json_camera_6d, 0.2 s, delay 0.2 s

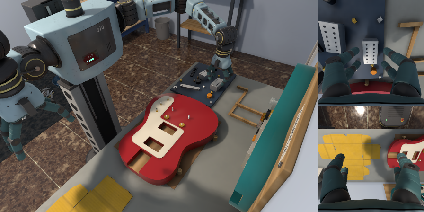R -277 61 482, 7 70 71, 60 -60 53, 112, tips 19 -66 131, 19 66 131, -19 66 131, -19 -66 131. L 290 -133 985, 7 71 70, 73 44 -52, 51, tips 18 34 131, 19 -33 131, -19 -34 131, -19 33 131. Base. Camera 684, -7 -71 -71
{"right": {"position": [-0.277, 0.061, 0.482], "rotation": [-0.796, -0.386, 0.466, 0.601, -0.596, 0.533], "gripper": 0.112, "thumb": [0.019, -0.066, 0.131], "index": [0.019, 0.066, 0.131], "middle": [-0.019, 0.066, 0.131], "ring": [-0.019, -0.066, 0.131]}, "left": {"position": [0.290, -0.133, 0.985], "rotation": [0.681, -0.549, 0.484, 0.729, 0.445, -0.520], "gripper": 0.051, "thumb": [0.018, 0.034, 0.131], "index": [0.019, -0.033, 0.131], "middle": [-0.019, -0.034, 0.131], "ring": [-0.019, 0.033, 0.131]}, "base": [0.000, 0.000, 0.000]}

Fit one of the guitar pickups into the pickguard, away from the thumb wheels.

{"right": {"position": [-0.277, 0.061, 0.482], "rotation": [-0.796, -0.386, 0.466, 0.601, -0.596, 0.533], "gripper": 0.112, "thumb": [0.019, -0.066, 0.131], "index": [0.019, 0.066, 0.131], "middle": [-0.019, 0.066, 0.131], "ring": [-0.019, -0.066, 0.131]}, "left": {"position": [0.290, -0.120, 0.999], "rotation": [0.681, -0.549, 0.484, 0.729, 0.445, -0.521], "gripper": 0.052, "thumb": [0.018, 0.034, 0.131], "index": [0.019, -0.034, 0.131], "middle": [-0.019, -0.034, 0.131], "ring": [-0.019, 0.034, 0.131]}, "base": [0.000, 0.000, 0.000]}
